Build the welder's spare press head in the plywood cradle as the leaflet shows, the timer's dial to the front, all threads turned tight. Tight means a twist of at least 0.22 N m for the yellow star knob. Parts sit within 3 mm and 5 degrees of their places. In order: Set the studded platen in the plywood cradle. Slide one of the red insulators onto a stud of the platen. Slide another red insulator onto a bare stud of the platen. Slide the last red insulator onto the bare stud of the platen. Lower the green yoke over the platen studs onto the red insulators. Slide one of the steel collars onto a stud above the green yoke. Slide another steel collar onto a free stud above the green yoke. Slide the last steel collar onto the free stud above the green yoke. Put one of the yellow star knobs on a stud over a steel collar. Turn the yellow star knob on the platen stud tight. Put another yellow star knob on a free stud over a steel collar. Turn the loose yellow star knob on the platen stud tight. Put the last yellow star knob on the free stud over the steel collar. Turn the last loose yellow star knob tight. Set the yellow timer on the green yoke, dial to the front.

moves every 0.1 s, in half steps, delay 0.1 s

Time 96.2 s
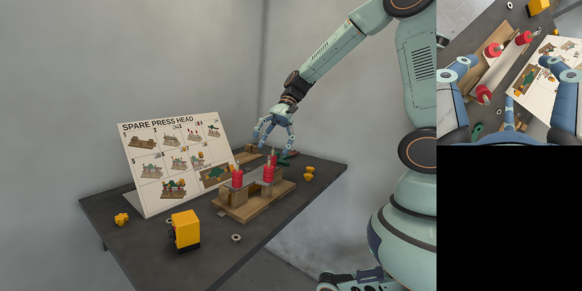C517 R543549436455581463417478551106t500436647i551530647m448530647e616450402

R519486606508506475500t500507500i496497500m504498500
R524494605508506472500t500508500m504498500
R529502605507506471500t500500501i493496500m507496500
R533512603506508469500t500510500i481489498m519489498
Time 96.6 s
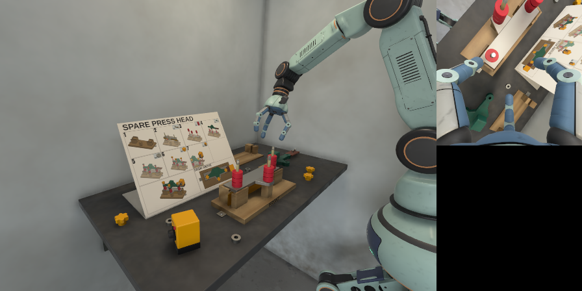C517 R549547459471590469416492554094t500443647i547527646m453527647e611454413

R534520601506508469500t500503500i500501500m499500500
R536528597506508469500m495503500
R539536595505508468500
R542540592505508468500i504502500
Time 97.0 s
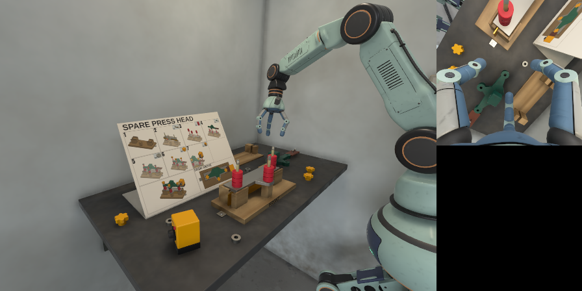C517 R558553481491596473420509559089t500447647i545526647m455526647e604463427

R542542592505508468500
R542544592503508469500
R541544591500508469500
R535546580500508472500
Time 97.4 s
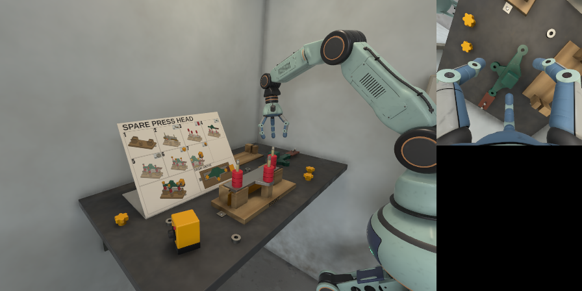C517 R568562501512596474428526564091t500446647i546527647m454527646e599477443

R529552564501506476500
R517550540501504486500
R507542518
R501526504502500499500
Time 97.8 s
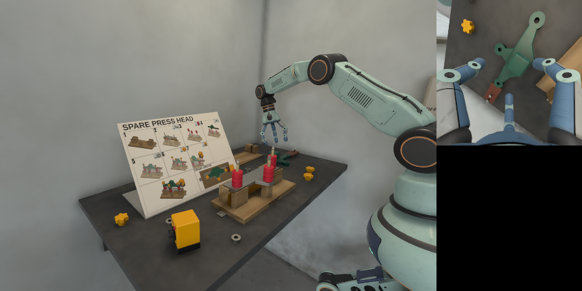C517 R572572511522594473434534567091t500446647i546527647m454527646e596490453

R499512498
hold
hold
R500500500
hold
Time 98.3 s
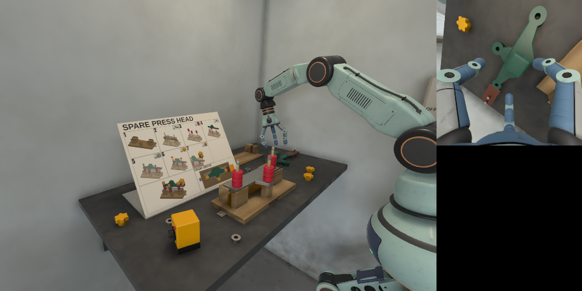C517 R572573511522594474434534567091t500446647i546527647m454527646e596490453

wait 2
Rt500516500i511506500
hold
Ri510506499
Ri508505499
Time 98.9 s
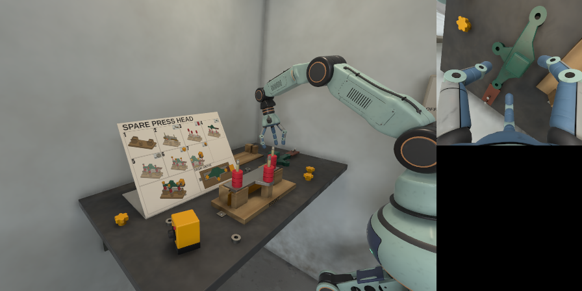C517 R572573511522594474434534567089t500461647i556532647m454527646e596490453

Ri505503500
hold
hold
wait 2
R502518499
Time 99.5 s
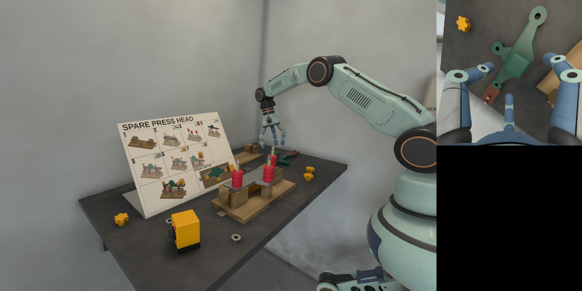C517 R572573511522594474434534567092t500462647i561535647m454527646e596490453

R506536498
R506546498500502500500
R504550499
R502548499
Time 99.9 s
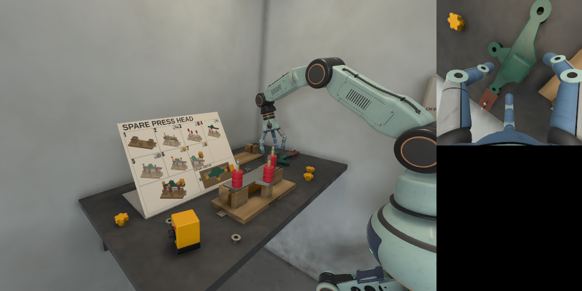C517 R573583511522594474434534567092t500462647i561535647m454527646e596493454

R502544499
R502538499
R500528500
R500514500500500500500
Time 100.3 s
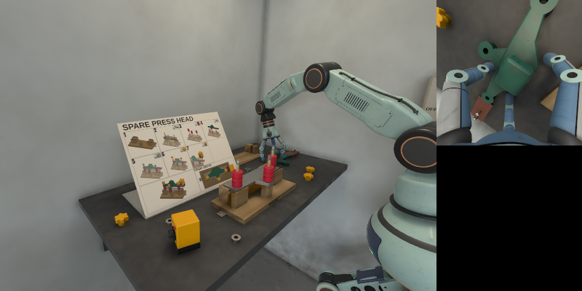C517 R573591510522594474434534567092t500462647i561535647m454527646e595496456

hold
Ri501501500m499501500
Rm498501501
Rt500506500i495497500m505497500
R500502500
Rt500506500
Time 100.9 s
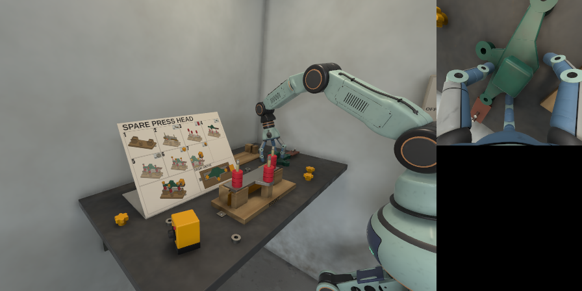C517 R573591511522594474434534567087t500465647i559534646m455526647e595496456

Rt500506500i495497500m504497500
Rt500506499i495497500m504497500
Rt500506499i494497500m504498500
Rt500505500i499500500m504498500
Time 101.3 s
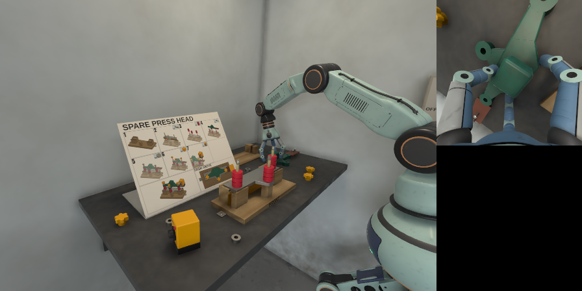C517 R573591510522594473434534567075t500473646i555531646m460522646e595496456

Rt500499500m504498500
Rt500505498i490494501m508496499
Rt500516493i473485499m522487494
Rt500526487i459477493m534480486
Rt500528485i457475490m536479483
hold
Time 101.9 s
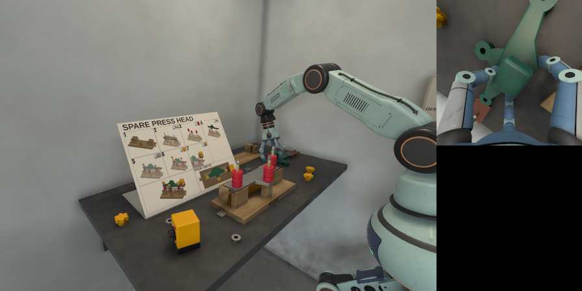C517 R573591511521594474434534567069t500475646i552530646m464521646e595496456

Rm535480484
hold
Rm534479484
hold
R500498500
R500490500
R500480500
R500464500
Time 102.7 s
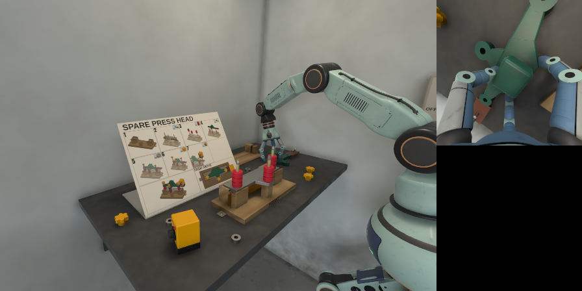C517 R573591511521594474434534567068t500475646i552531646m465521646e595495456

R499446496i460473490
R495434491
R490418485499502498500
R484412471i461472490m532477485
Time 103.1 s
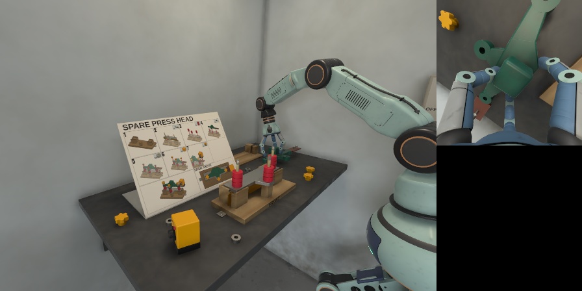C517 R573581509522594474434534567068t500475646i551531647m466522646e596490452

R480416457499502498500
R474430443499504498500
R471438436499504498500
R469446430499504498500
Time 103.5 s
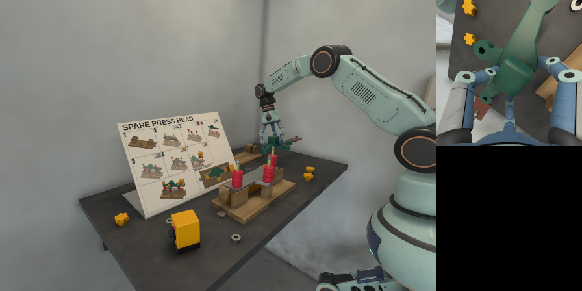C517 R568566499521594474436534569068t500475646i552530647m466521646e596479443

R468450426499504498500
R468454426497506500500
R466454427498506501500i461472490m531476485
R467454429
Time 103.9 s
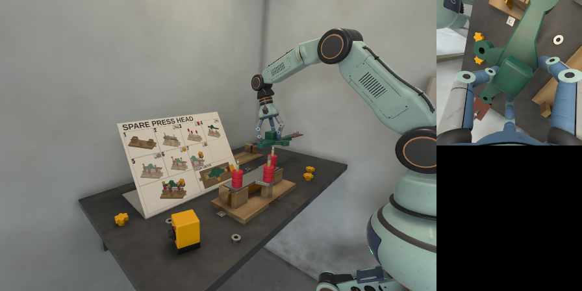C517 R561557483520594473439534571067t500475646i552530647m466521646e596470432

R466452427499504498500
R466454427
R464456428497502500500
R463458427497502500500
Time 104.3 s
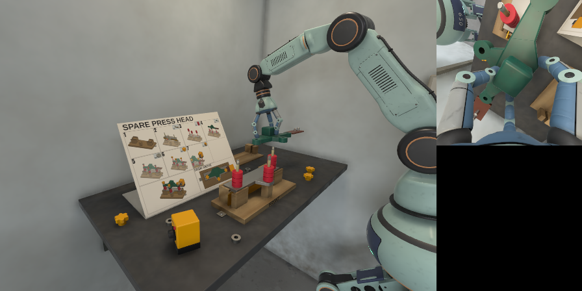C517 R553549467520594473440534573067t500475646i552530647m466521646e597464422

R463460427m530476485
R460462426
R459466428497498500500
R456474427497494500500
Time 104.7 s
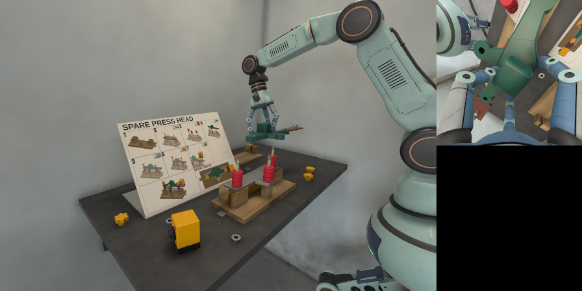C517 R545542451520594472441534573067t500475646i552530647m466521646e598460414

R453482427500492500500t500526486i462473490m529475485
R455490433500490500500
R459496443497490500500
R467506457497492500500
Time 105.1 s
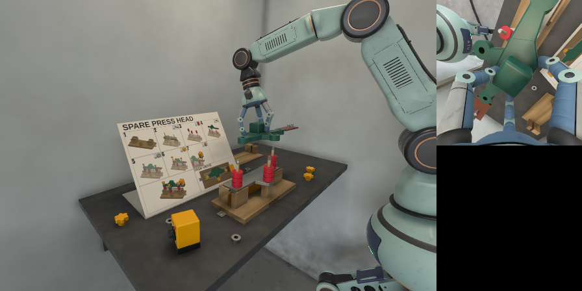C517 R535541436522594474436534569068t500475646i552530647m465520646e594460410

R477516469
R490518485497498500500
R497514497t500527486i463472491m528476486
R501506502
